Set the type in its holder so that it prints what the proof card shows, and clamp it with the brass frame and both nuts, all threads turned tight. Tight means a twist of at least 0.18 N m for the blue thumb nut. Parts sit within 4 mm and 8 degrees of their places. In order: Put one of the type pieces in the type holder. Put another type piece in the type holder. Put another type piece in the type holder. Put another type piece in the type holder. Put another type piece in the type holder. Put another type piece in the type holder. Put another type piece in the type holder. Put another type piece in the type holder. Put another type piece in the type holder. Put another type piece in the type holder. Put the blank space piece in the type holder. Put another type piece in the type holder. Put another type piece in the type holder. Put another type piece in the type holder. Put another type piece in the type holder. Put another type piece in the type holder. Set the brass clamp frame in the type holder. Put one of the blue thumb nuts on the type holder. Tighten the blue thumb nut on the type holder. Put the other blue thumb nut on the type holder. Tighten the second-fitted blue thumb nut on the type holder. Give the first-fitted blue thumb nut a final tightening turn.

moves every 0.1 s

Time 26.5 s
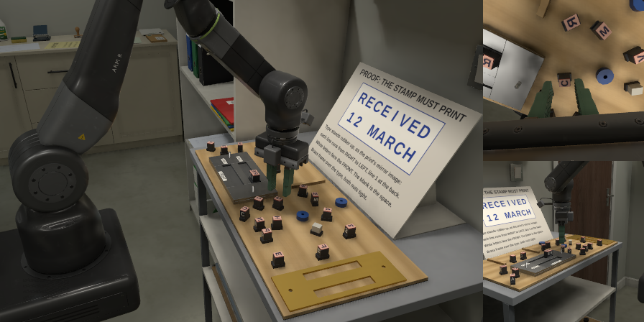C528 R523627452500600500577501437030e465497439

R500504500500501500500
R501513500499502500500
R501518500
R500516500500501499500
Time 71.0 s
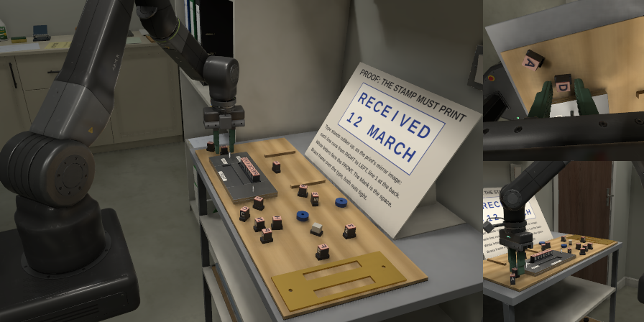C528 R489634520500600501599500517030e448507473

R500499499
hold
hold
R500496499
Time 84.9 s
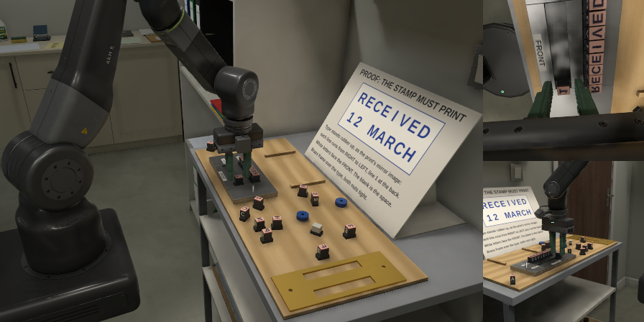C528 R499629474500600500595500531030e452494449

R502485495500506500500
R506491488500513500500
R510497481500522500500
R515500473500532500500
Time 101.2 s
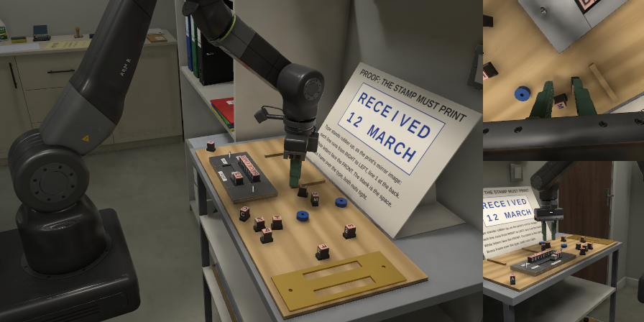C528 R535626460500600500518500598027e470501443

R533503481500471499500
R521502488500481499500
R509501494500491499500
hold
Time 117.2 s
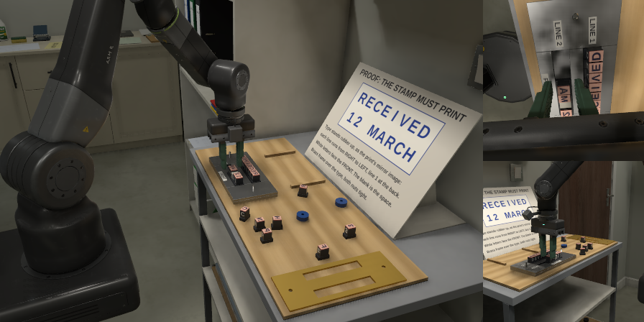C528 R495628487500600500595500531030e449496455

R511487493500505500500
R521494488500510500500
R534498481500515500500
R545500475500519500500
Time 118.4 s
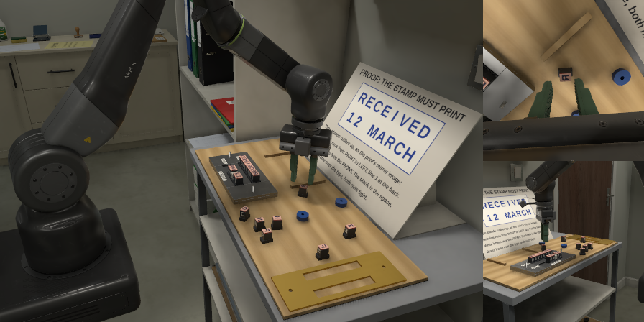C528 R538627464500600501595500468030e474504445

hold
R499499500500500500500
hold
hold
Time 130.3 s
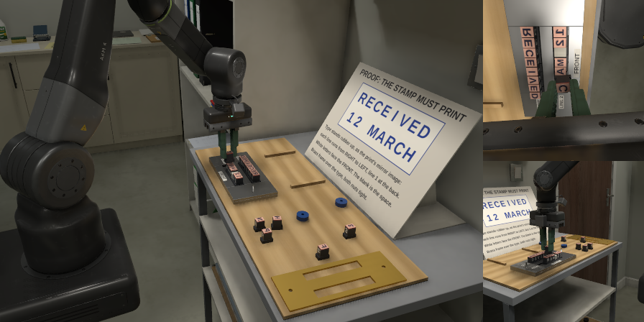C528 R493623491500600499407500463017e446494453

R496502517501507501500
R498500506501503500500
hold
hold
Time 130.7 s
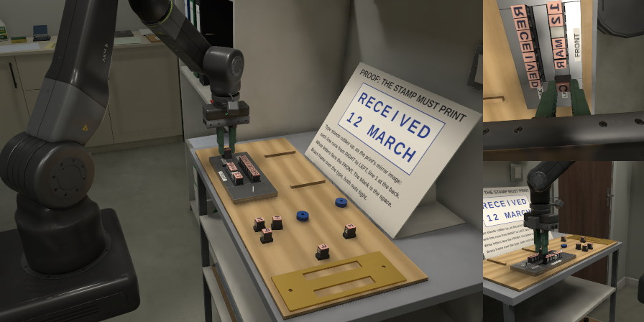C528 R491623496500600500405500469017e445495455

R500500499
hold
hold
R500500499
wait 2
R500499498
hold
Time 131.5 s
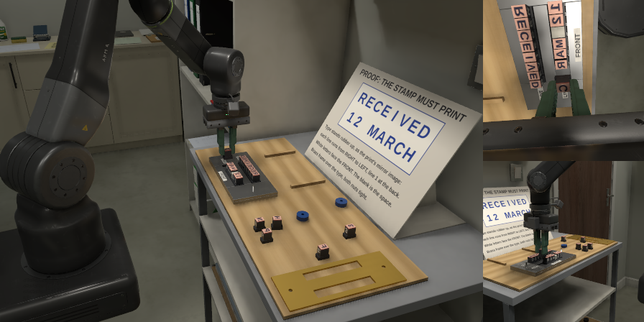C528 R492624496500600500405500469017e446495456

R500500499
R500506499499500504500
R500513498497500507500
R501514497497500508500
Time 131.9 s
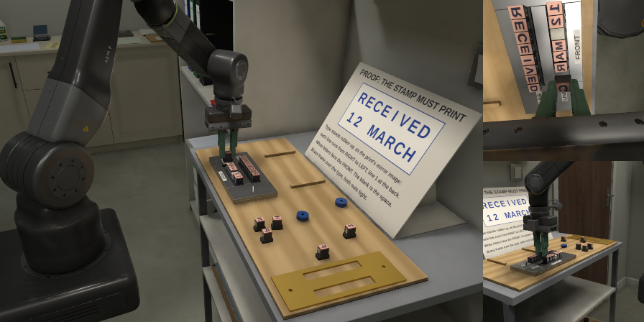C528 R492626495495600498405495469017e449497458

R501511497498500508500
R501507498499500505500
R501505498
hold
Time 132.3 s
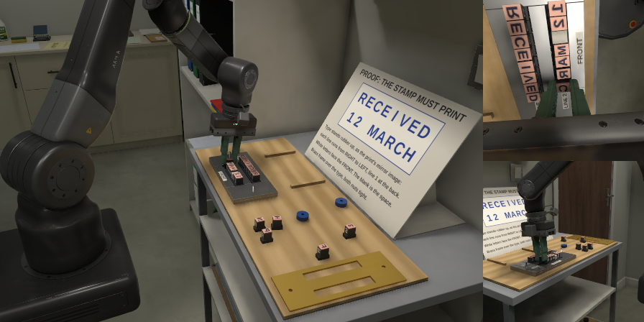C528 R493630495487599496406487469017e453501461

R501500499500500499500
R501501499501500496500
R500502499503500493500
R500503498503500491500
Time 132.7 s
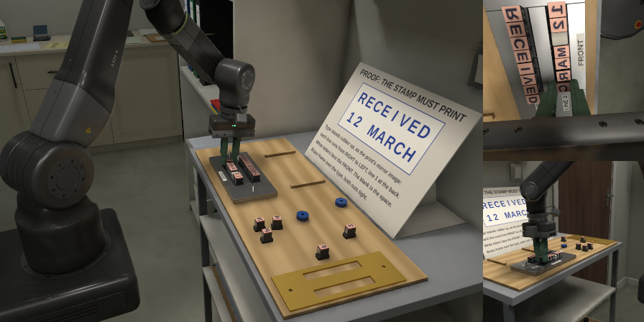C528 R493631495492600498405492469017e452500461

R500503497503500492500
R500501498502500495500
hold
R500500499
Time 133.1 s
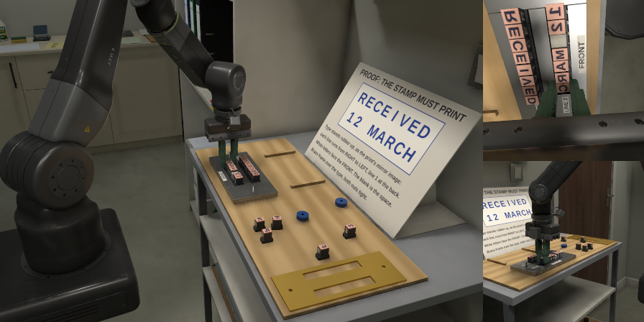C528 R493632494500600500405500469017e450499460

hold
R500500499500500500510
hold
hold
hold
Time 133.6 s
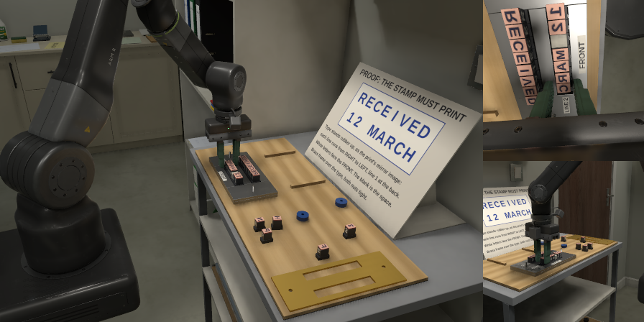C528 R493632494500600500405500469027e450499460

R499498499
R499492499
R499486498
R501483496
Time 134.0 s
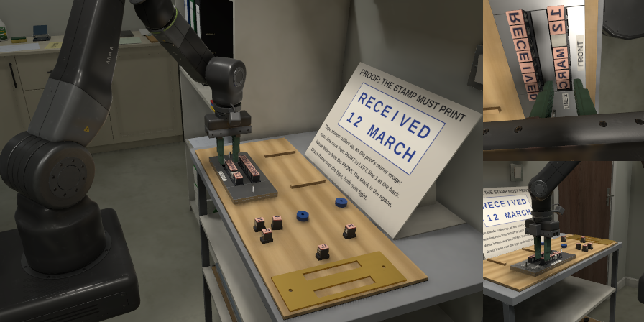C528 R493628494500600500405500469027e449497458

R503485491500501500500
R508491480500502500500
R514496468500504500500
R520499453500506500500
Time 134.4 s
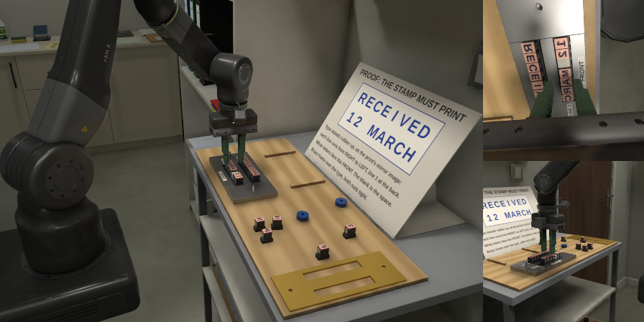C528 R497625484500600500404500473027e449494452

R524499443500507500500
R526499438500507499500
R526500437499507499500
R526501437499508500500
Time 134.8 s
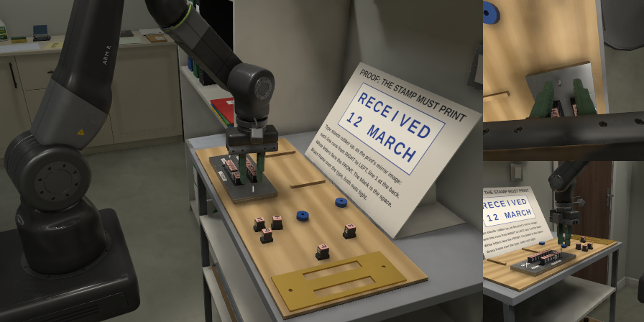C528 R508625458500600500401500484027e455493441

R527501439500508500500
R525502443500507500500
R521502449499506499500
R516503462499504499500
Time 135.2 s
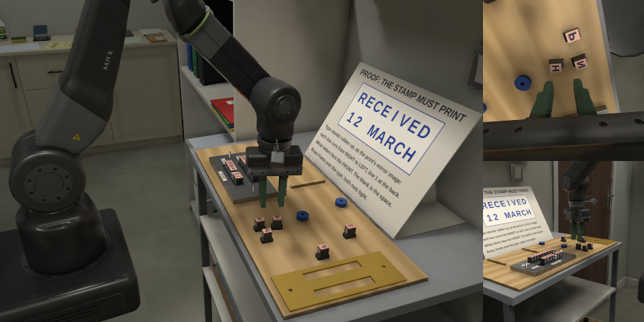C528 R518626435500600501400500494027e462493431

R510502476499502499500
R505501489499501500500
R501500496
hold
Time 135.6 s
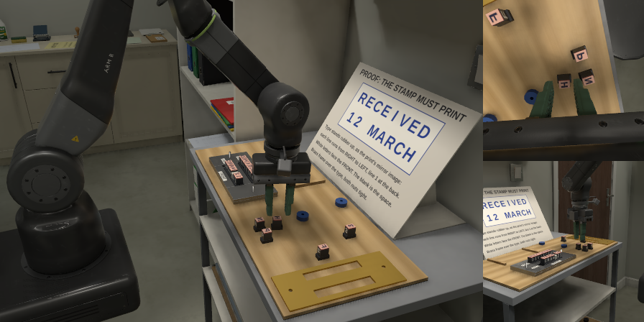C528 R520627431500600500400500495027e465494428

hold
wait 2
R498499501
hold
hold
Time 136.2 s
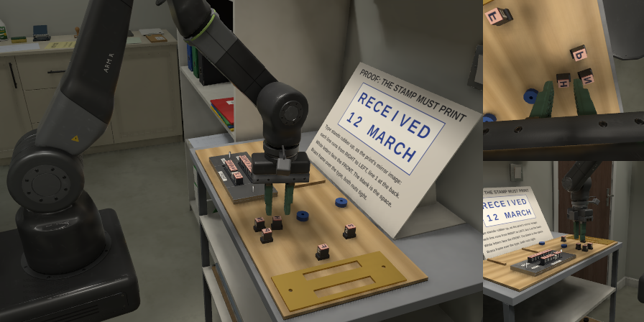C528 R520627431500600500400500495027e465494428

hold
R499509500
R499517500
R499518500
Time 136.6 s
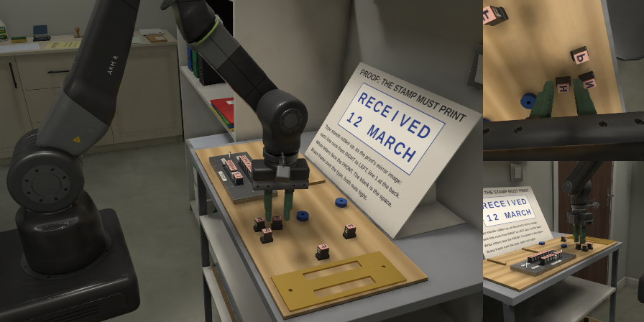C528 R520631431500600500400500495027e467496429

R499513500
R499507500
hold
hold
hold
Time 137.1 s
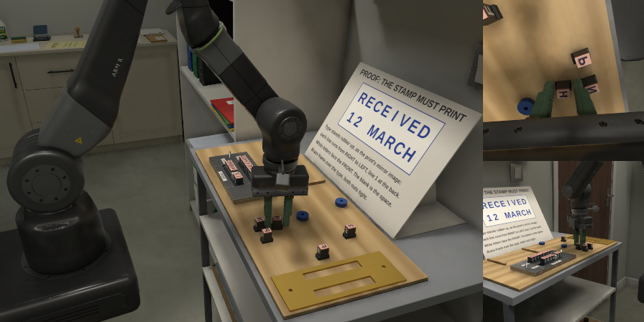C528 R520634431500600500400500495027e470497430

R499499499500500499485
hold
R499499500500500500500
hold
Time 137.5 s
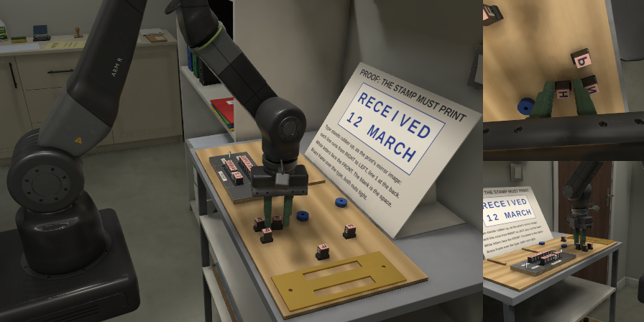C528 R520634431500600500400500495022e470497430

R500500500
hold
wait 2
R499496500
R499489500
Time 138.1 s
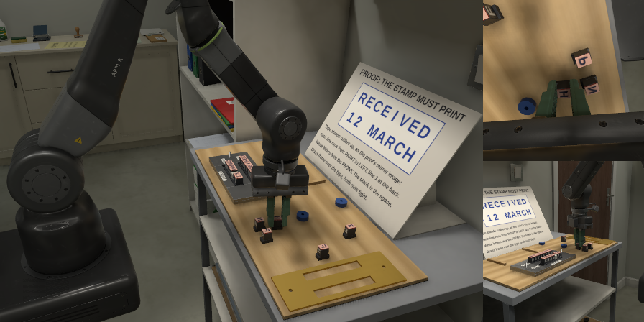C528 R520634431500600500400500495017e470497430

R498481501500499500500
R498476502500496500500
R496476507500489500500
R493480514500479500500
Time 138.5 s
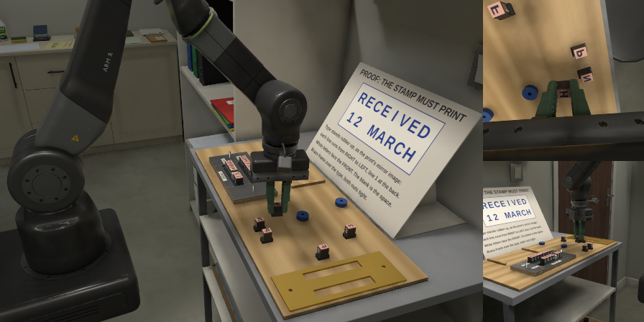C528 R519625433500600500401500488017e463493429

R489487523500467500500
R485494530500456500500
R484499534500450500500
R484500536500448500500
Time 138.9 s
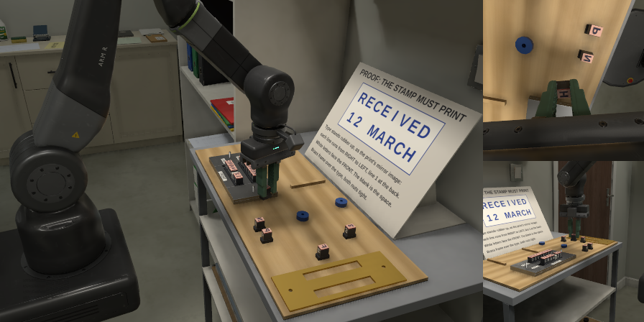C528 R514622445501600500425500434017e457491433

R484500536500448500500
R484499536500448501500
R483499535500448501500
R484500535501448500500
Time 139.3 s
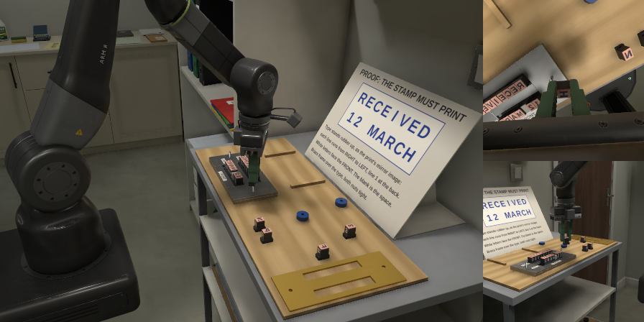C528 R507622460500600499492499400017e453491439

R484500535501448500500
R484500536500448500500
R483500536500447500500
R483500535500447501500
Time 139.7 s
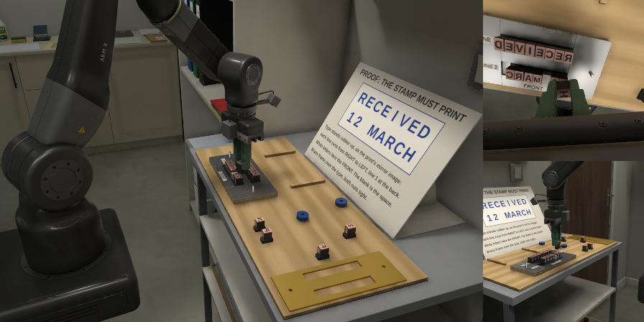C528 R501622476501600500564499423017e449492446

R484500534500448501500
R484501535500448500500
R485501534500450500500
R486502531500454500500
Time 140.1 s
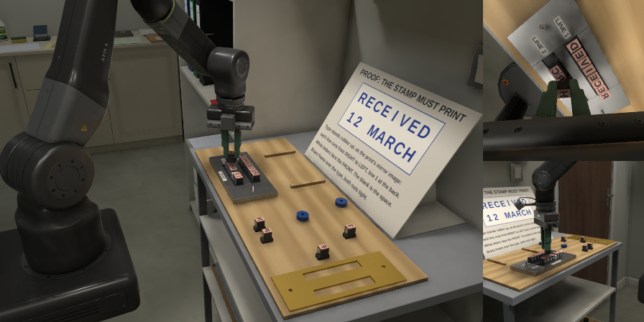C528 R494623491501600499599499489017e446494453

R489502524501463500500
R492501516501474500500
R495500508500485500500
R498500503
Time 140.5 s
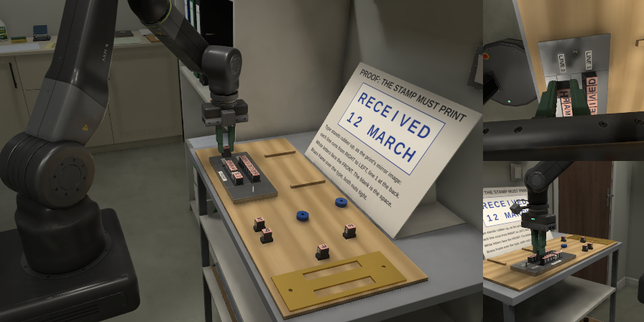C528 R491623499501600500595499530017e445495457

hold
hold
hold
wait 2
R500499497
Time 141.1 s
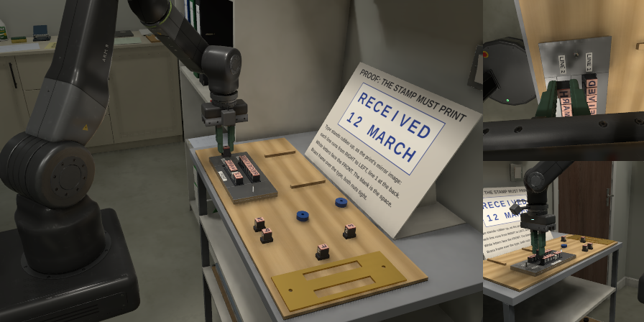C528 R491623499501600500595499530017e445496457

hold
hold
hold
R500506500499500504500
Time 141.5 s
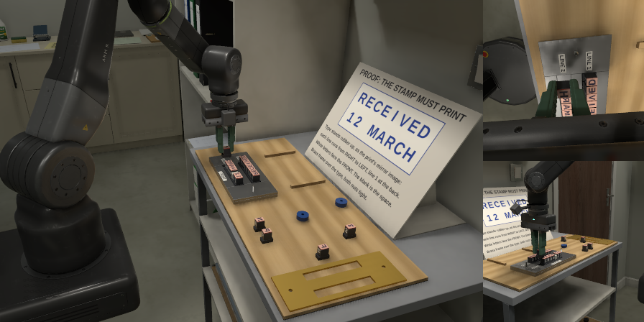C528 R491624499500600499595500530017e445496457

R500513500498499508500
R501515499498499509500
R501511498498500508500
R500506496
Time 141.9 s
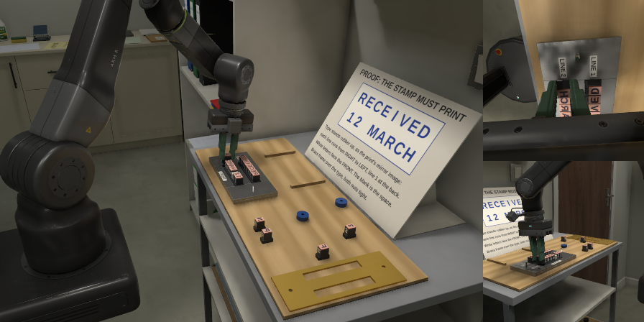C528 R491629498488599496594512531017e451500462

R500502495
R500501496500500500500
R501502498
R501502500
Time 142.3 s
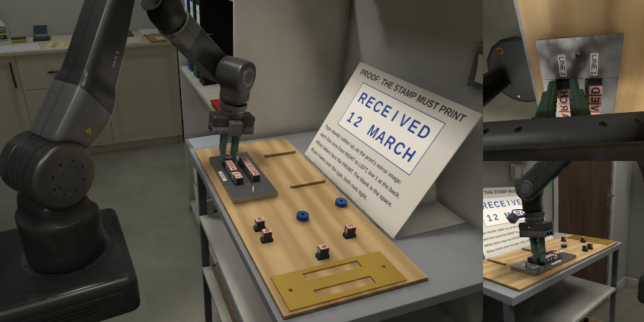C528 R492630498488599496594513531017e452501462

R501501500
R500500499501500496500
R500501499503500493500
R499502499503500491500
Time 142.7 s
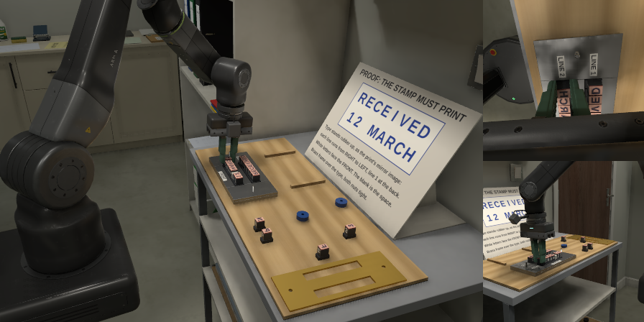C528 R492631498494600498595506531017e451500462

R499503500503500492500
R499502500
hold
hold
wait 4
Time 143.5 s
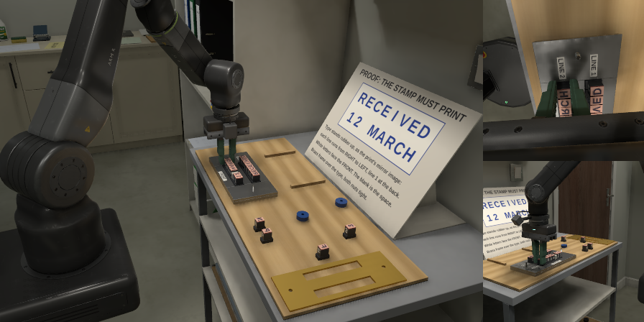C528 R491632498499600500595501531017e449499462

R500499499
hold
hold
hold
R500500499500500500519
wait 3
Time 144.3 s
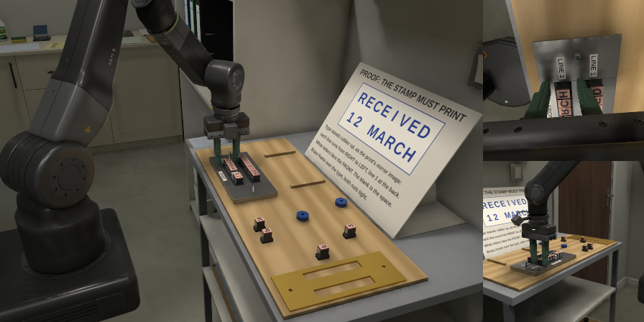C528 R492632498499600500595501531036e449499462

R499497499
R499491499500500499500
R499486499
R501484496500501500500
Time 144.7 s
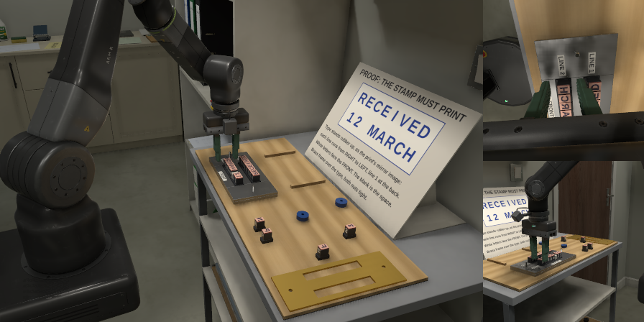C528 R491628498500600500595500531036e448498460

R504485491500504500500
R509490480500508500500
R514496469500513500500
R521497456500518500500
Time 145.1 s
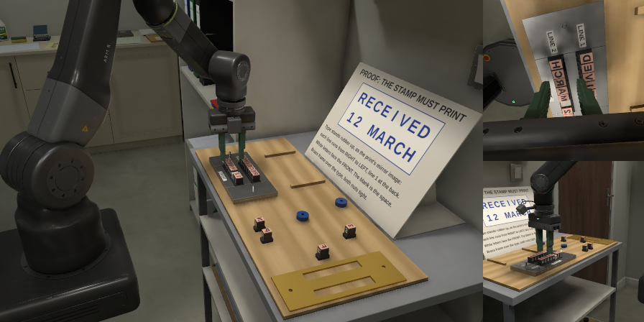C528 R496625488500600500599500517036e448495454

R526497447500522500500
R528497443500524500500
R528497443500524500500
R527497443499524500500
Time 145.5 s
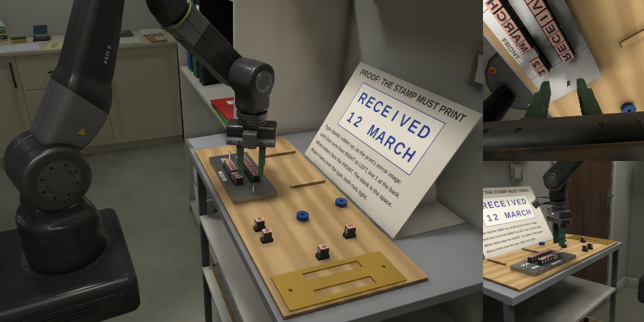C528 R508624464499600500598501482036e454493443

R527496443499524500500
R528496443499524499500
R528497443499524499500
R528497443499524500500
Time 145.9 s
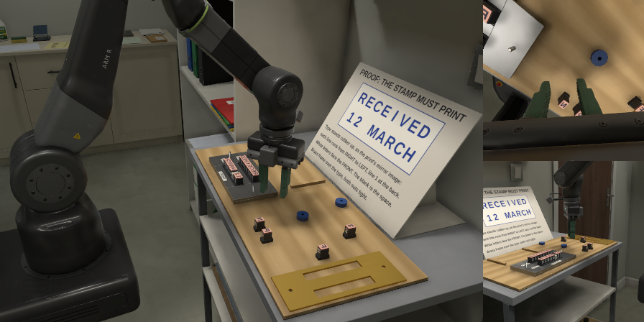C528 R520622440499600500586501449036e460493433

R528497443499524500500
R528497443499524499500
R528497444499524499500
R528497444499524500500
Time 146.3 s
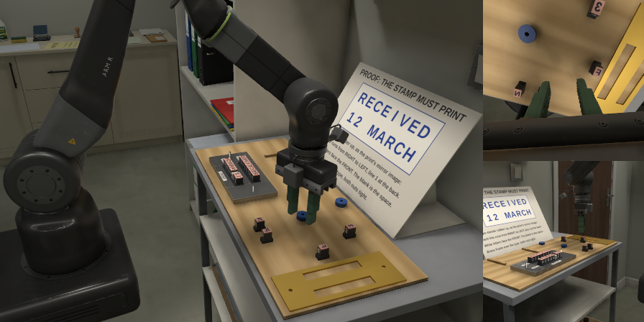C528 R532621416500600500563500422036e468495422

R528497444499524500500
R525497448499522500500
R521497456499519499500
R515498468499514499500
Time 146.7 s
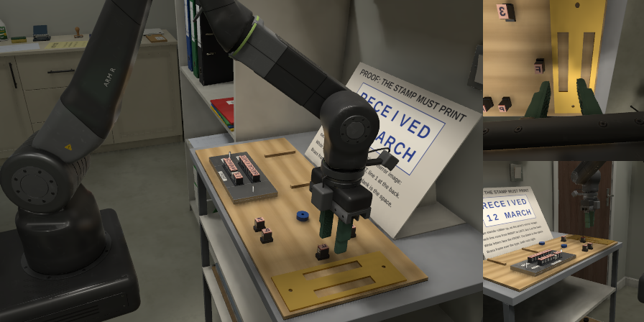C528 R542620396499600500536500407036e475498412

R510498480499508500500
R504498491500504500500
hold
hold
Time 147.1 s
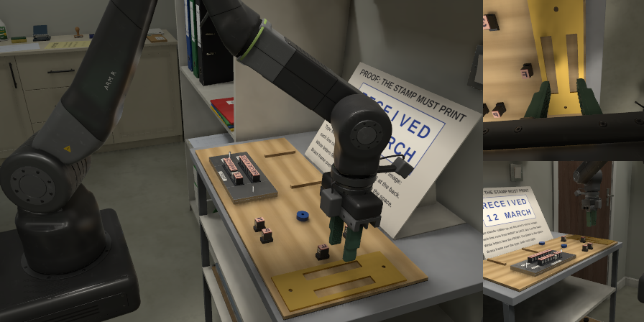C528 R544620392499600500531500405036e477500409

hold
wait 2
R498500501
R498499502
hold
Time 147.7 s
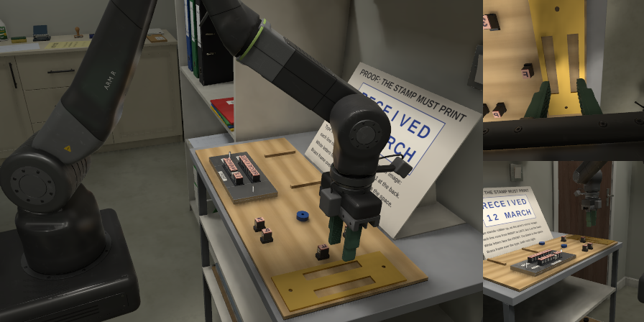C528 R544620393499600500531500405036e477500410

hold
hold
R499503501500500500540
R499507501500500500540
R500511501500500499540
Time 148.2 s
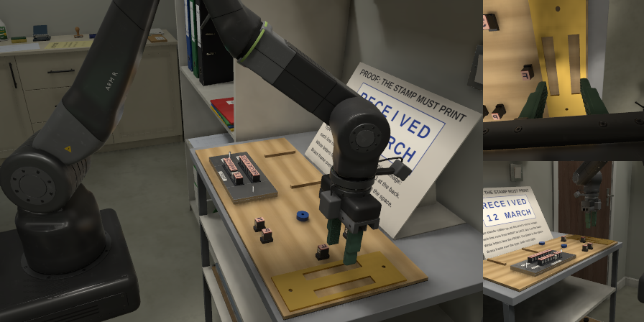C528 R544622393499600500531500405056e478500410

R500514501500500499540
R500517501500500500522
R501519501
R500519501500500499500
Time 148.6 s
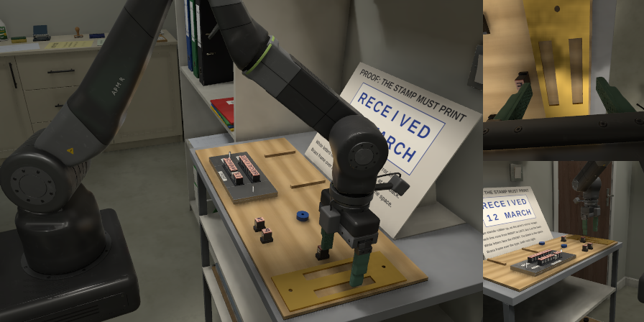C528 R545630393499600500531500405089e483504410

R499518501
R499515501
R499512501
R499508500
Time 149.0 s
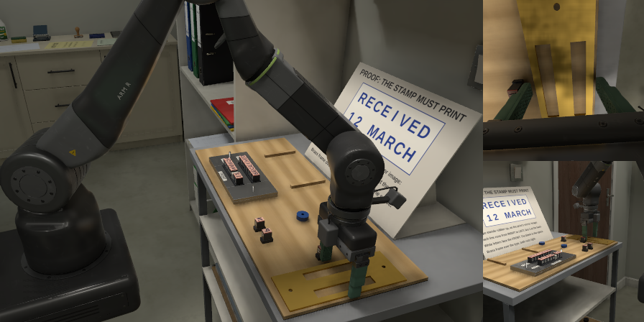C528 R545636393500600500531500405089e487507410

R499506500
hold
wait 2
R498499500500501500481
hold
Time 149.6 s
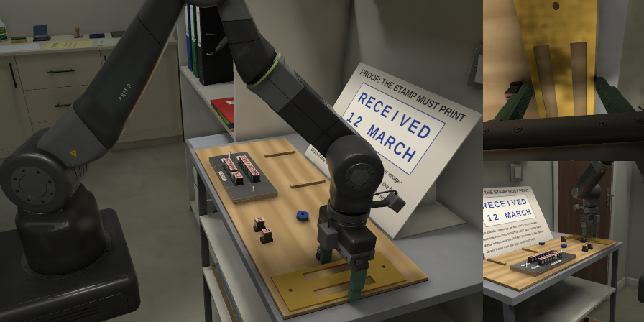C528 R545637393500600500531500405089e488508410

R499499500500500500500
hold
R499500501
hold
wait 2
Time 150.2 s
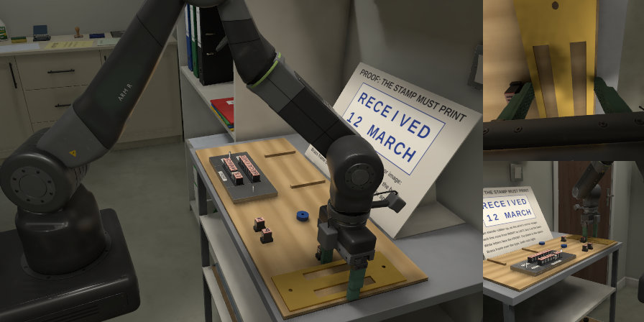C528 R545637393500600500531500405083e488508410

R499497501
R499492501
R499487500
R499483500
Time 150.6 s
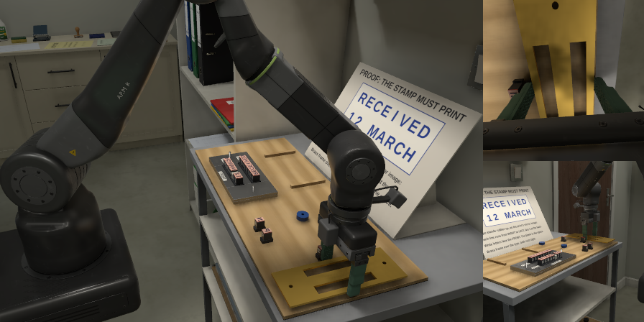C528 R545635393500600500531500405083e486507410

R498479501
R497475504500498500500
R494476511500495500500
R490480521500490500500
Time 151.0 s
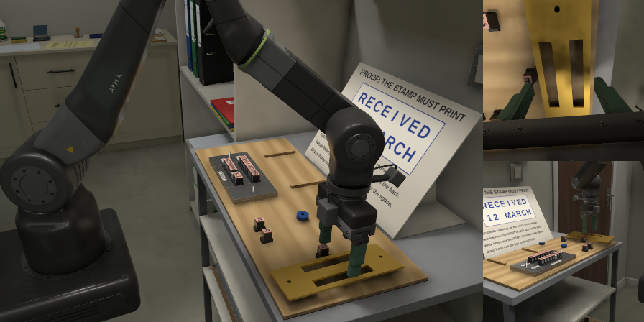C528 R544625396500600500536500407084e480502411

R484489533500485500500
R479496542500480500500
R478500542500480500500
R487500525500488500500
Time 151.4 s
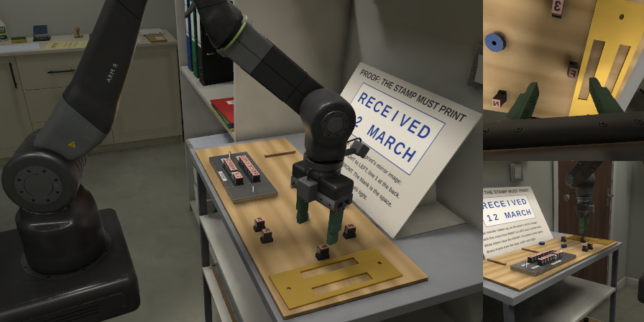C528 R536624412500600499559499419070e474498419

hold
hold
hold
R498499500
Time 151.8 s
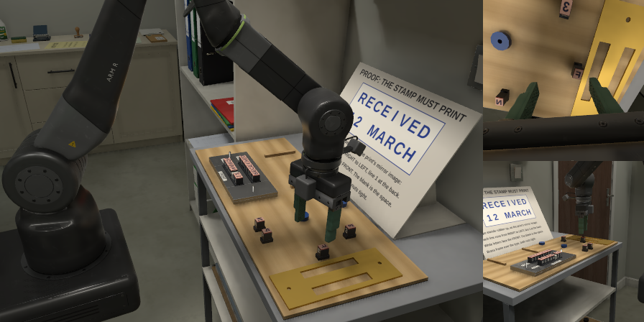C528 R536624413500600500560500420070e473497419

hold
hold
hold
R503499491500503500521
R507499481500506500500
